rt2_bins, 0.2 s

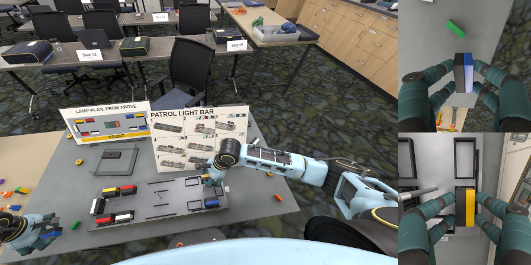R 352 -86 904, 1 26 -97, 100 1 1, 25, tips 19 -20 130, 19 22 131, -19 21 130, -19 -20 130. L 234 502 917, -1 13 -99, -99 -14 -1, 20, tips 19 16 131, 19 -20 131, -19 -18 131, -19 18 131. Base. Camera 126 -9 1532, 60 -9 -79, -15 -99 0

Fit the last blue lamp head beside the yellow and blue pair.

0 132 121 146 127 127 133 190 128 128 128 128 128 128 128 128 128 128 128 128 146 96 149 124 123 175 243 128 128 128 128 128 128 128 128 128 128 128 128 128 128 128
